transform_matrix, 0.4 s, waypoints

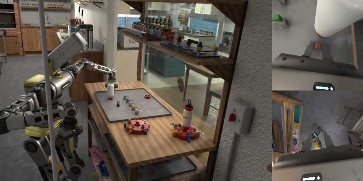R 297 -362 101, 0 0 -100, -50 -87 0, 37. L 263 577 24, 12 -52 -85, -97 -23 1, 30. Base. Camera 736 -1314 796, -12 93 -35, 99 15 5
right matrix: 0.866 -0.499 0.000 0.297 -0.499 -0.866 0.000 -0.362 0.000 0.000 -1.000 0.101; gripper: 0.037
left matrix: 0.198 -0.973 0.118 0.263 -0.822 -0.230 -0.520 0.577 0.534 0.006 -0.846 0.024; gripper: 0.030
base: 0.000 0.000 0.000

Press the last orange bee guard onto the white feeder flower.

left gripper: 0.008
